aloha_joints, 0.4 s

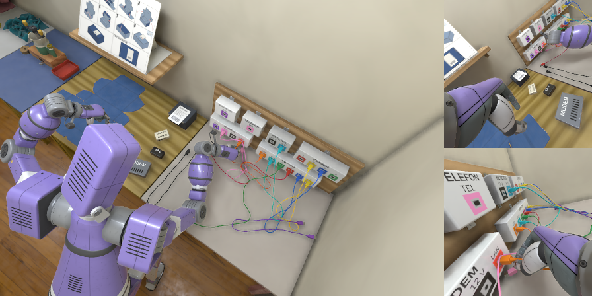R joints 63 18 -14 84 -32 -88 127, 656 -382 90, 75 -23 -62, -29 -96 0, 0, tips 14 45 122, 17 52 124, 6 44 70, -10 41 62. L joints 84 59 -22 122 82 -94 15, 458 219 263, 0 -1 -100, -82 57 -1, 15, tips 15 -25 124, 15 -68 125, 6 -43 75, -10 -40 67. Torso joints 387. Base. Camera -61 -382 1251, 51 5 -86, 27 -96 10
[1.467, 1.022, -0.379, 2.135, 1.438, -1.647, 0.258, 0.16, 0.015, -0.025, 0.124, 0.015, -0.068, 0.125, 0.006, -0.043, 0.075, -0.010, -0.040, 0.067, 1.091, 0.314, -0.242, 1.473, -0.556, -1.532, 2.211, 0.00, 0.014, 0.045, 0.122, 0.017, 0.052, 0.124, 0.006, 0.044, 0.070, -0.010, 0.041, 0.062, 0.387, 0.000, 0.000, 0.000]

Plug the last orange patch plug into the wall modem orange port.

[1.466, 1.022, -0.378, 2.134, 1.438, -1.647, 0.258, 0.16, 0.015, -0.025, 0.125, 0.016, -0.068, 0.126, 0.006, -0.043, 0.074, -0.010, -0.040, 0.067, 1.092, 0.313, -0.243, 1.473, -0.556, -1.530, 2.211, 0.00, 0.017, 0.053, 0.119, 0.019, 0.042, 0.121, 0.006, 0.044, 0.066, -0.010, 0.042, 0.058, 0.387, 0.000, 0.000, 0.000]
